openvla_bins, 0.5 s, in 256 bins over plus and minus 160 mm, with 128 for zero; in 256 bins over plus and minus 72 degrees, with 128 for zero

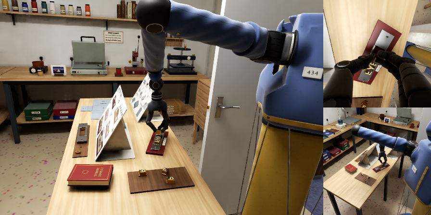R -18 120 1246, 4 93 36, 96 -13 24, 14, tips 0 -21 176, 15 10 175, -15 22 179. Base. Camera 624, 6 -94 -35

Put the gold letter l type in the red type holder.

128 131 129 128 129 129 1 128 128 128 128 128 128 128 128 128 128 128 128
